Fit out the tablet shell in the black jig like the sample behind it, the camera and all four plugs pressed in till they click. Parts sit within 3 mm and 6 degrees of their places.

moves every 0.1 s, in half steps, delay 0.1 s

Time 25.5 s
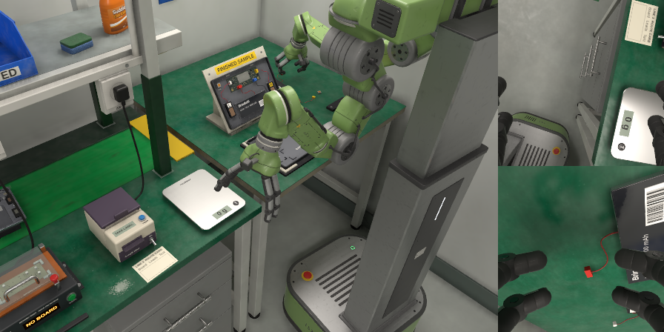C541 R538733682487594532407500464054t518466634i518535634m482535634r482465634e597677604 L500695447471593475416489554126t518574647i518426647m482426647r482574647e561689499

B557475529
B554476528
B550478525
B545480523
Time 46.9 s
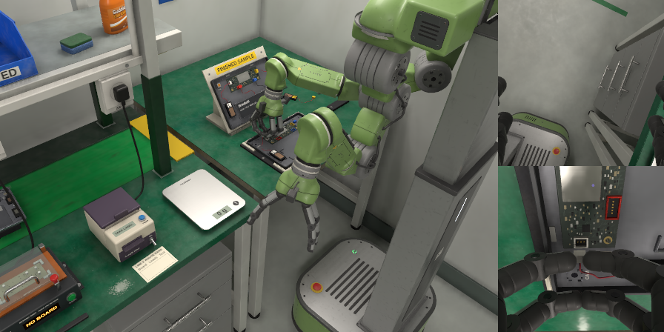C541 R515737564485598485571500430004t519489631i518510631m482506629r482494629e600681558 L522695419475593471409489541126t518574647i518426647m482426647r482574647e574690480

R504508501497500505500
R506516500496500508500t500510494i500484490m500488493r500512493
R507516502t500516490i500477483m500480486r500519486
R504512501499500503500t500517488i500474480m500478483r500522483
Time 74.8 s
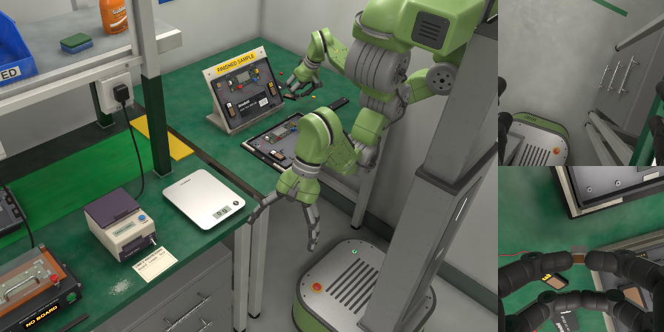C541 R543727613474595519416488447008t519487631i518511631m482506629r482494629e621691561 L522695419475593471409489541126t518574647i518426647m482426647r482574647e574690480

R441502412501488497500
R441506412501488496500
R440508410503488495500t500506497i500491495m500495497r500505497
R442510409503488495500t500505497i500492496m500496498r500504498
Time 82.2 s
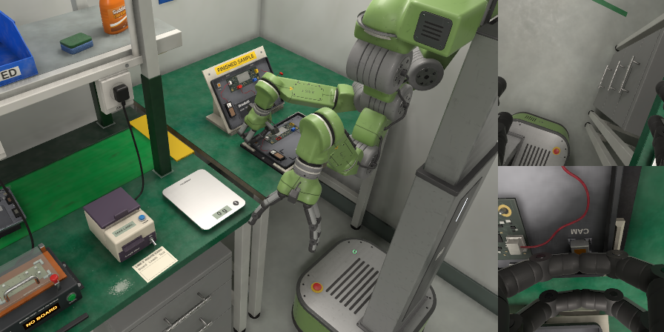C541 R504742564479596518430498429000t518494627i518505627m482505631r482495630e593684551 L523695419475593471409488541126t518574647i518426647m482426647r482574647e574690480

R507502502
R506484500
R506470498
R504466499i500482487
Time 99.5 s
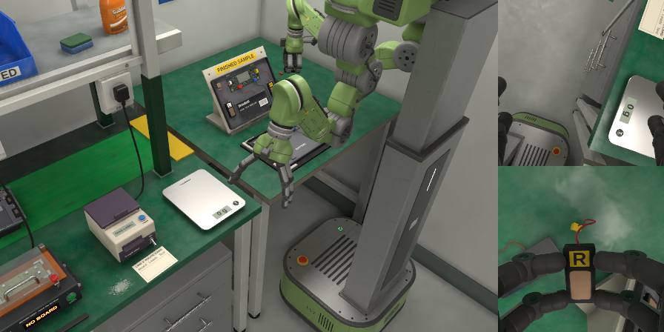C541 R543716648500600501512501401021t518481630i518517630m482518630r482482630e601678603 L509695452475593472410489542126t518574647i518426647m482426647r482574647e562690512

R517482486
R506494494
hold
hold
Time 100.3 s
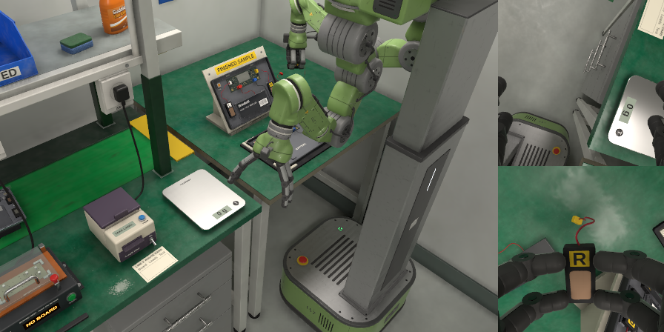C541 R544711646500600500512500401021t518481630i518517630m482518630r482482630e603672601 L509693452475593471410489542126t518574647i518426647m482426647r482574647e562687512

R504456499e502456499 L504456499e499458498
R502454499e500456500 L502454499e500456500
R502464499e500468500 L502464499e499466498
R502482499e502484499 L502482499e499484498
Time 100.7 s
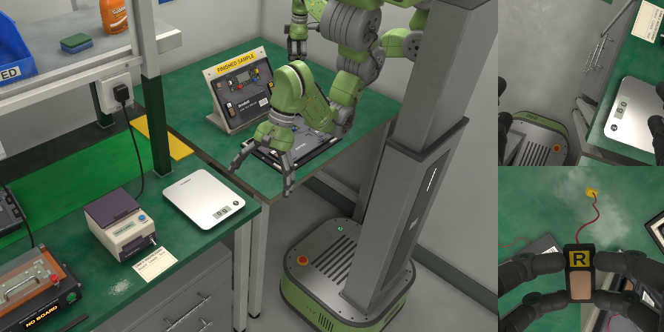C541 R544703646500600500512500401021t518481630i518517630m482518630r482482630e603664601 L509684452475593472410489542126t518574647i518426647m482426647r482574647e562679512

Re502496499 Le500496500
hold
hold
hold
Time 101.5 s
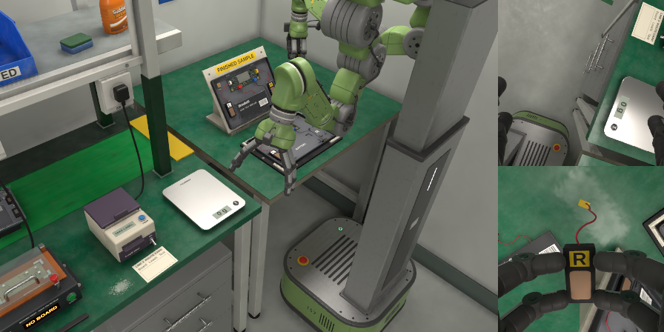C541 R543702645501600500514500401021t518481630i518517630m482518630r482482630e603663602 L512684450476593471409489540126t518574647i518426647m482426647r482574647e564679511

B487468554
B485464561
B485464560
B487469551
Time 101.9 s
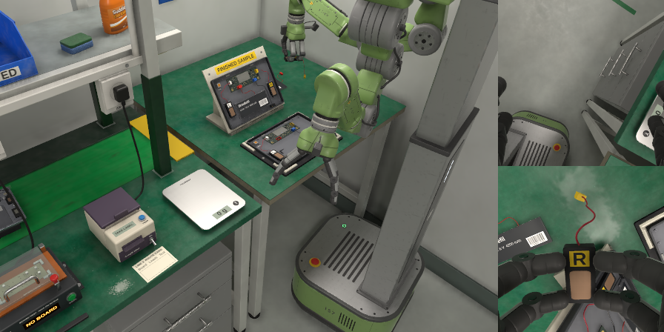C541 R540702639500600500531500405021t518481630i518517630m482518630r482482630e606663606 L544684442481592467404488524126t518574647i518426647m482426647r482574647e583679511

B491478537
R493502498500500500500 B496490518
hold
hold
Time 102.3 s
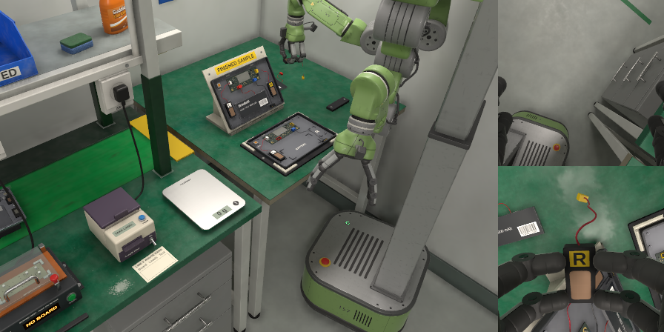C541 R539702637500600500537500407021t518481630i518517630m482518630r482482630e606663608 L556683440483592466402488517126t518574647i518426647m482426647r482574647e590679511

hold
hold
hold
hold
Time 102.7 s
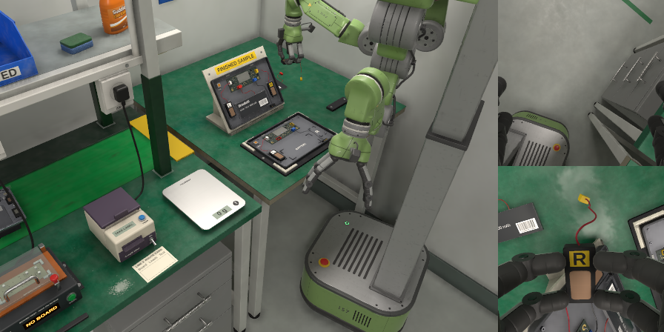C541 R538702636500600500537500407021t518481630i518517630m482518630r482482630e606663608 L554684439483593466402489517126t518574647i518426647m482426647r482574647e590679511

R503498501
hold
hold
hold
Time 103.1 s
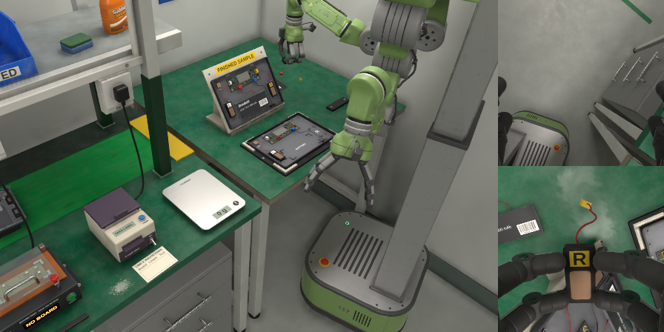C541 R538702636500600500537500407021t518481630i518517630m482518630r482482630e606663608 L555684440483593466402489517126t518574647i518426647m482426647r482574647e590679511

hold
R506502492500490500500
R509504482500476500500e513496489
R514508471500462500500e521494485
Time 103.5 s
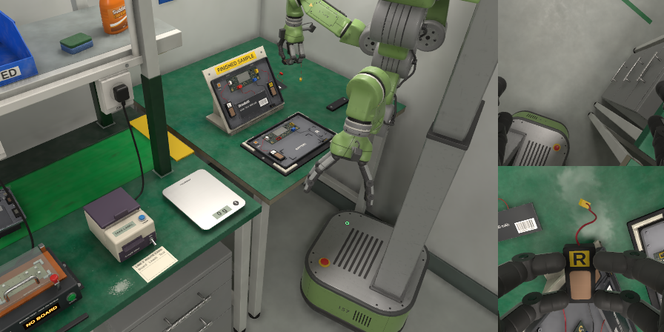C541 R539703635500600500542500409021t518481630i518517630m482518630r482482630e607663608 L555684440483593466402489517126t518574647i518426647m482426647r482574647e590679511

R515512462500450500500e526498481 Le500502500
R517514455500442500500
R517514455500440500500
R517514455498440501500
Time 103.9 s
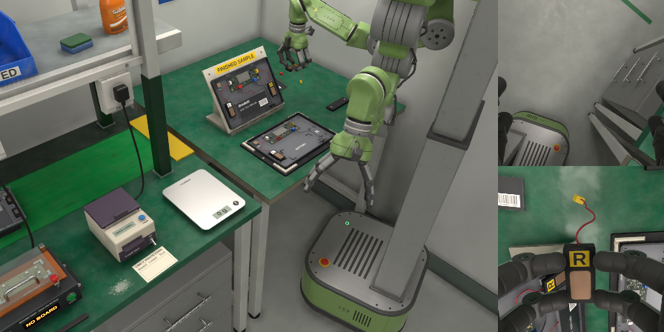C541 R542706625500600500576500435021t518481630i518517630m482518630r482482630e613663603 L555684440483593466402489517126t518574647i518426647m482426647r482574647e590679511

R519514454498440501500
R519514452500440500500
R519516452500438500500
R517514455498440501500
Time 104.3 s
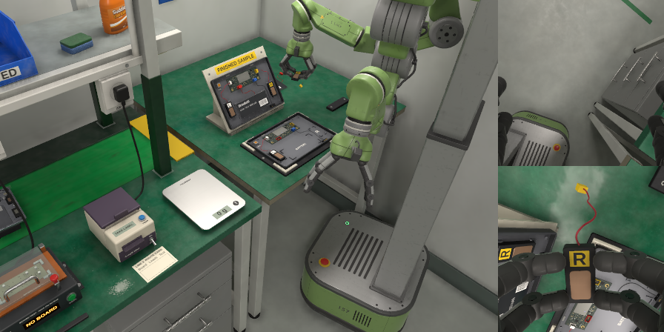C541 R545709615500600500597500475021t518481630i518517630m482518630r482482630e619664599 L555684440483593466402489517126t518574647i518426647m482426647r482574647e590679511

R517514455498440501500
R515512453500440500500
R512512452500440500500
R510510453498440501500
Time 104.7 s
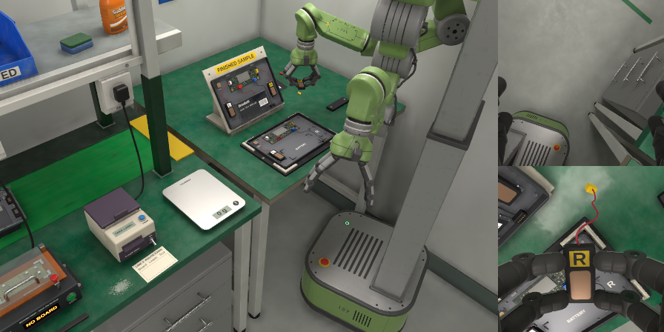C541 R548712605500600500598500520021t518481630i518517630m482518630r482482630e623664597 L555684440483593466402489517126t518574647i518426647m482426647r482574647e590679511

R508508451498440501500
R506508452501440502500
R503508451501438502500
R502506451498438501500
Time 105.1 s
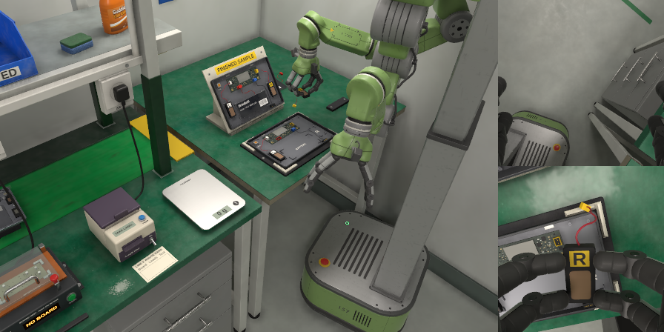C541 R549714596500600500583500556021t518481630i518517630m482518630r482482630e625664595 L555684440483593466402489517126t518574647i518426647m482426647r482574647e590679511

R499504450498440501500
R497502451498440501500
R497502449498440501500
R497504451498440501500
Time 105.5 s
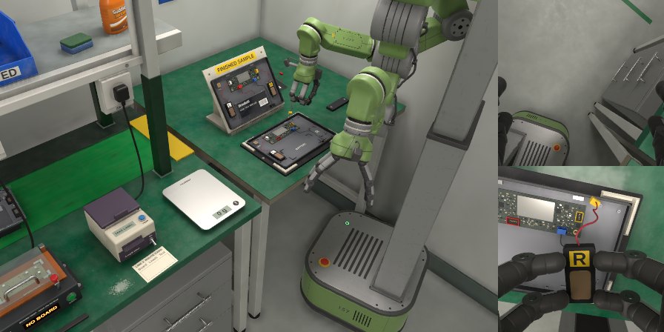C541 R549715584500600499544501590021t518481630i518517630m482518630r482482630e624662593 L555684440483593466402489517126t518574647i518426647m482426647r482574647e590679511

R497504451501440502500
R497504451499440503500
R497504451499442503500
R500516460498452501500
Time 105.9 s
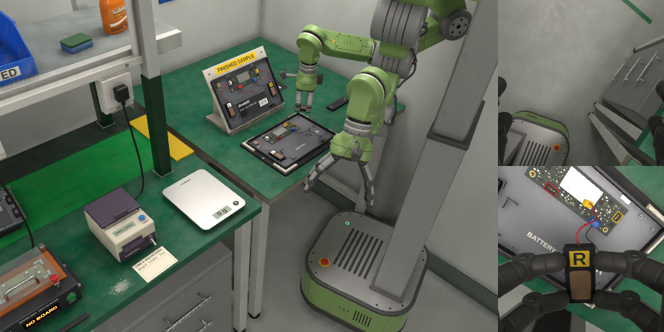C541 R548716573500600499501501600021t518481630i518517630m482518630r482482630e622661591 L555684440483593466402489517126t518574647i518426647m482426647r482574647e590679511

R506528473500464500500
R515538489
R524544503498500501500
R531542513498514501500
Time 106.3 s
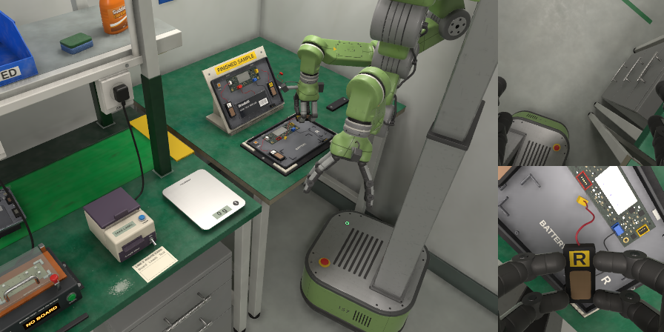C541 R549723570500600499485501599021t518481630i518517630m482518630r482482630e623663591 L555684440483593466402489517126t518574647i518426647m482426647r482574647e590679511

R537538518501522502500
R541536517501526502500
R539536517500530500500
R534534521500540500500
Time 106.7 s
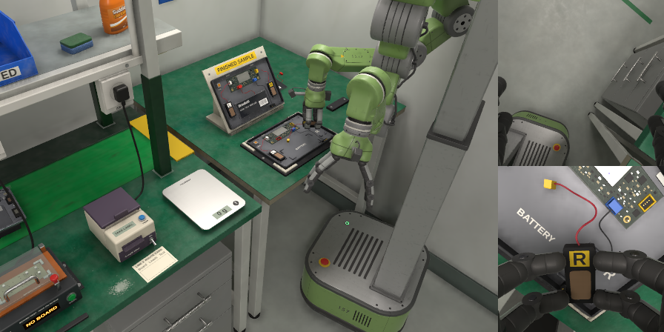C541 R558732573499600499504501600021t518481630i518517630m482518630r482482630e633668593 L555684440483593466402489517126t518574647i518426647m482426647r482574647e590679511

R529532525500550500500
R524528524500554500500
R517524522500552500500
R514518517500540500500
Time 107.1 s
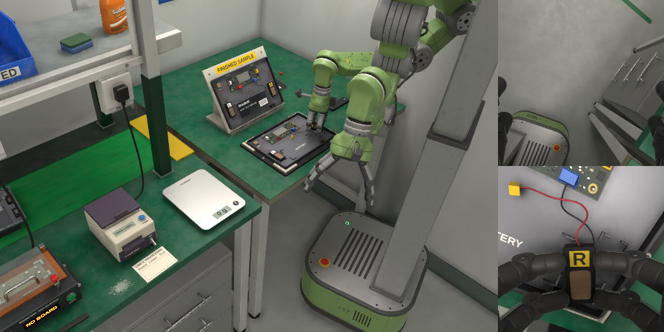C541 R563738578499600499541501591021t518481630i518517630m482518630r482482630e639671595 L555684440483593466402489517126t518574647i518426647m482426647r482574647e590679511

R508512512500526500500
R504504507500514500500
hold
R502500499
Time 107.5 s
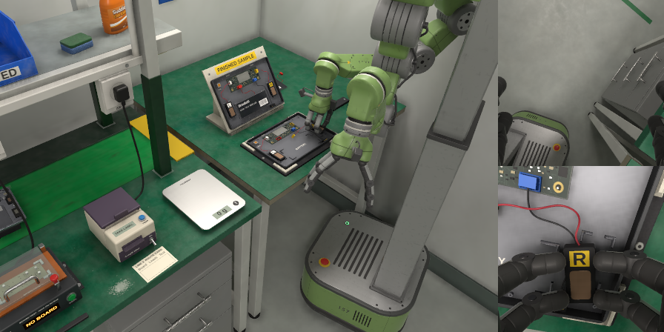C541 R564740580499600499553501585021t518481630i518517630m482518630r482482630e640672595 L555684440483593466402489517126t518574647i518426647m482426647r482574647e590679511

R502500499
hold
R501500502500504500500
R504502505500514500500
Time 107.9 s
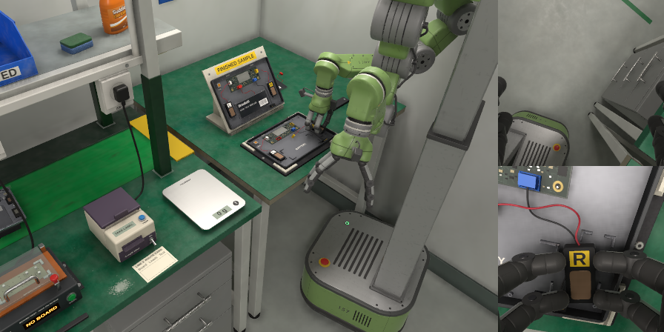C541 R564740580499600499553501585021t518481630i518517630m482518630r482482630e640672595 L555684440483593466402489517126t518574647i518426647m482426647r482574647e590679511

R505504509500522500500
R505506511500528500500
R503508510500528500500
R502510506500520500500
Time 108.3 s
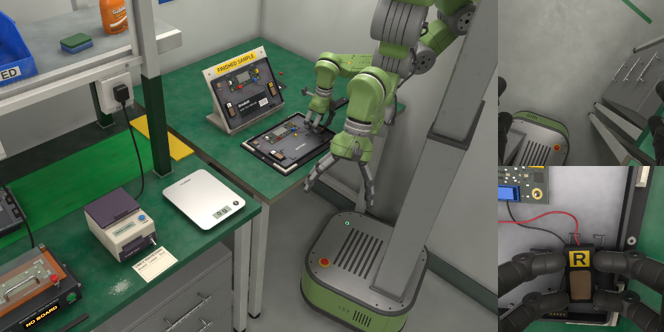C541 R565741582499600499568501573021t518481630i518517630m482518630r482482630e641673595 L555684440483593466402489517126t518574647i518426647m482426647r482574647e590679511

R503510503500510500500
R503510501500504500500
R503508501
hold
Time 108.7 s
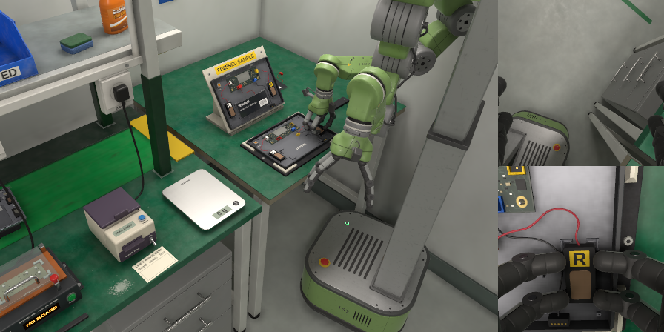C541 R565743582499600499572501570021t518481630i518517630m482518630r482482630e641674595 L555684440483593466402489517126t518574647i518426647m482426647r482574647e590679511

hold
Ri500492496m500492496
Rt500503499i500496499m500496499r500505498
Rt500499500i500500501m500500501r500500501
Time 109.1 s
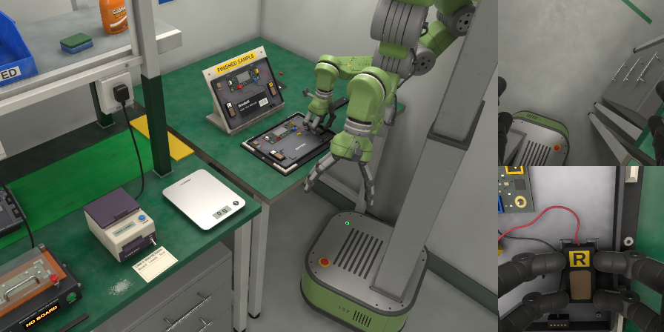C541 R565743582499600500571501570021t518481630i518517630m482518630r482482630e641674595 L555684440483593466402489517126t518574647i518426647m482426647r482574647e590679511

Ri500501500m500501500r500499500
Rt500498500i500502500m500502500r500498500
Rt500497500i500503500m500503500r500497500
Rt500496500i500505500m500505500r500496500
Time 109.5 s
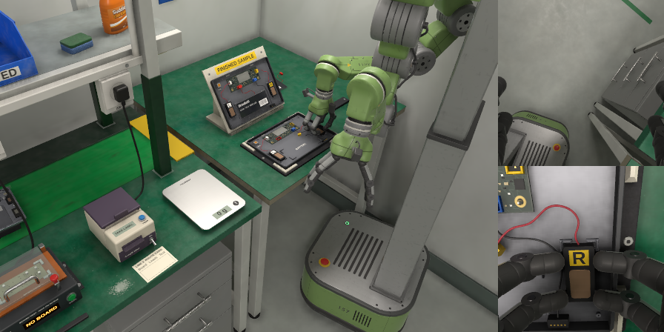C541 R565743582499600500571501570023t518479630i518518630m482518630r482480630e641674595 L555684440483593466402489517126t518574647i518426647m482426647r482574647e590679511

Ri500505500m500505500
Ri500505501m500505501
Ri500504501m500504501
hold
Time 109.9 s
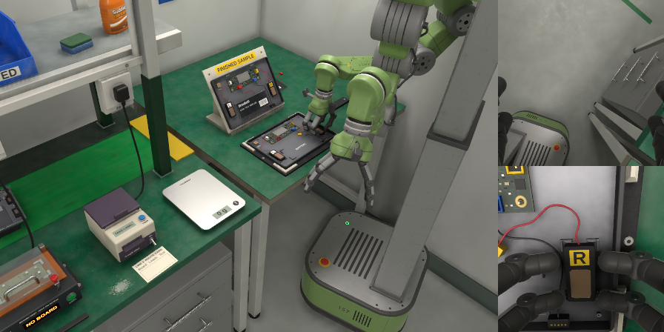C541 R565743582499600500571501570030t518476630i518522629m482522629r482477630e641674595 L555684440483593466402489517126t518574647i518426647m482426647r482574647e590679511

Ri500503501
hold
hold
hold
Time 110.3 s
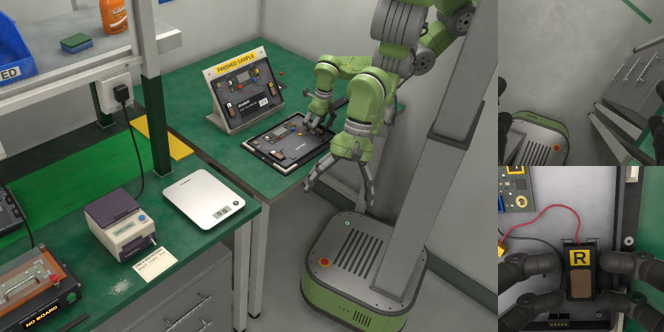C541 R565743582499600500571501570031t518476630i518523629m482523629r482477630e641674595 L555684440483593466402489517126t518574647i518426647m482426647r482574647e590679511

R501496502i500502502
R501486502
R500468500498502501500m500500501
R497448499498506501500i500499500
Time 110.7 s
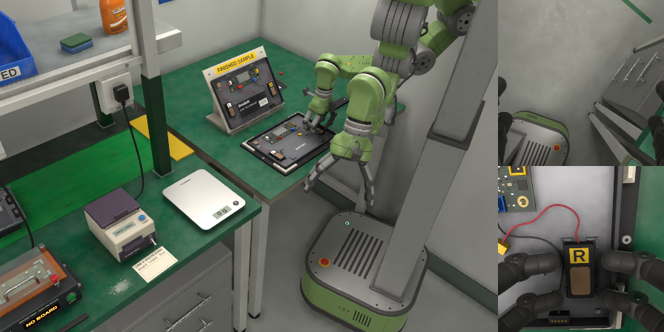C541 R565741582499600499572501570033t518476630i518524631m482524630r482477630e641673595 L555684440483593466402489517126t518574647i518426647m482426647r482574647e590679511

R487450493496520501500
R475468487490540501500
R466486484485554500500t500501501
R463496482485558500500
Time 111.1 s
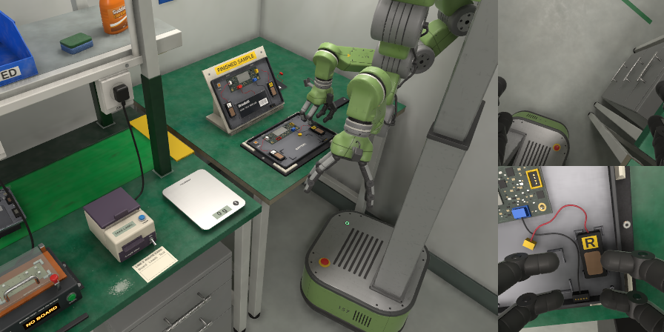C541 R560732579497600493587506549031t518476630i518523631m482524631r482477630e638672595 L555684440483593466402489517126t518574647i518426647m482426647r482574647e590679511

R463500482485558498500
R465502482483558499500
R465500482482558497500
R466500484484558495500
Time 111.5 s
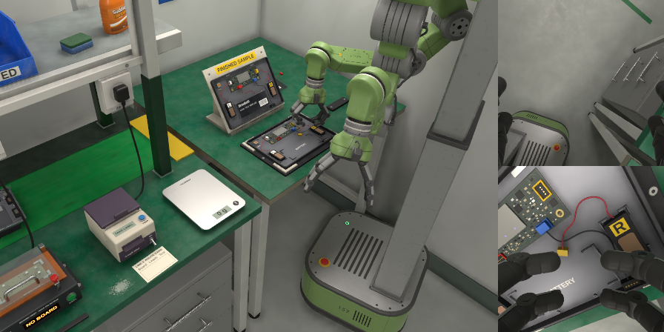C541 R552733575494598483600507507031t518477631i518523631m482524631r482477630e632675594 L555684440483593466402489517126t518574647i518426647m482426647r482574647e590679511

R468500485484554495500
R472502484484548495500
R477500488488538495500
R487500493492524496500
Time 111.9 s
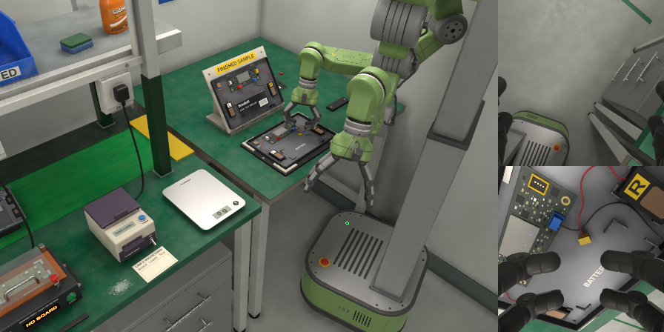C541 R545733572491597476596501471031t518477631i518523631m482524631r482477630e628677594 L555684440483593466402489517126t518574647i518426647m482426647r482574647e590679511

R495500497495512497500
R499500498
hold
R501498502501500502500
hold
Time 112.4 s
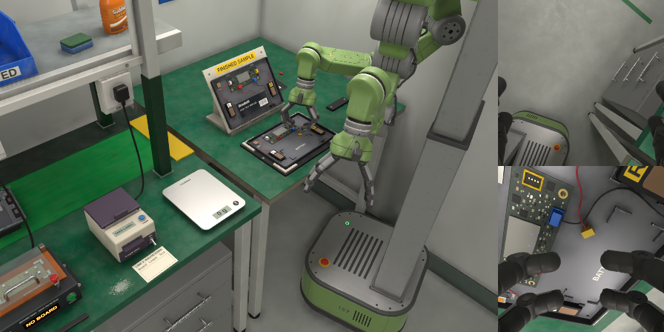C541 R544733571491596474594499466031t518477631i518523631m482524631r482477630e627677594 L555684440483593466402489517126t518574647i518426647m482426647r482574647e590679511

R502500499i500499500
R504502499500494500500
R506506500500484500500t500502499i500496498m500496499r500504499
R508512500500472500500t500503500i500497500m500497500r500503500
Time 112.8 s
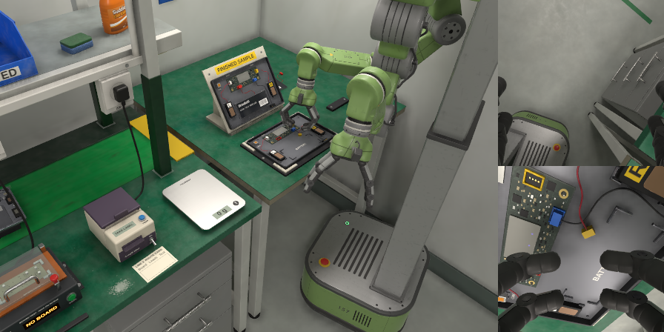C541 R545733571491596474595500467030t518477631i518523631m482524631r482477630e627677594 L555684440483593466402489517126t518574647i518426647m482426647r482574647e590679511

R512518498500460500500t500501499i500498499m500498499r500502499
R514520498498458501500t500504498i500494498m500495498r500505498
R512520498498464501500t500499500i500499500m500499500r500500501
R508518498498472501500t500501500i500496499m500496499r500504499
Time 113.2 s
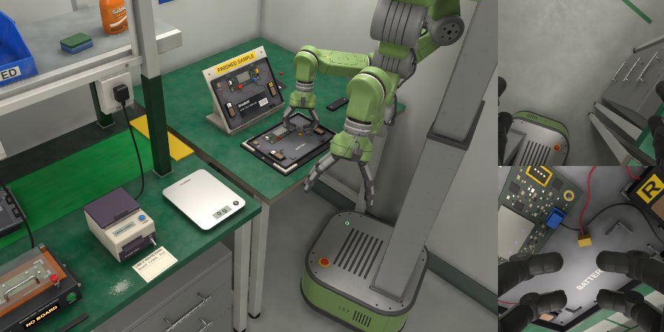C541 R547737570499596472600500496021t518480629i518518629m482519629r482481629e624677594 L555684440483593466402489517126t518574647i518426647m482426647r482574647e590679511

R506518498498482501500t500500501i500502501m500500501r500499501
R506518500t500502500i500498500m500497500r500503500
R504518501500498500500t500501500i500502501m500501501r500499501
R502512499t500500501r500499501
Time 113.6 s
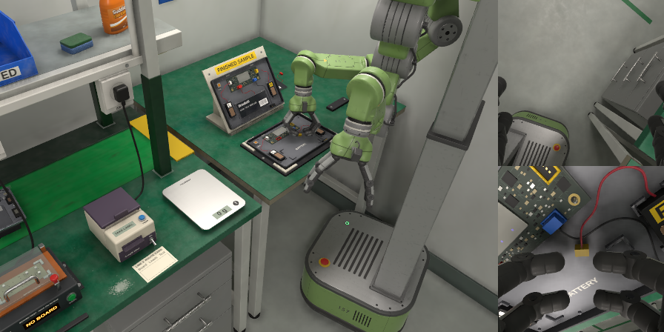C541 R548741570502596471600500507021t518481630i518517630m482518630r482482630e624677594 L555684440483593466402489517126t518574647i518426647m482426647r482574647e590679511

R500504500m500502501
hold
hold
Rt500502499r500501500
Rt500506499i500496500m500495500r500505500
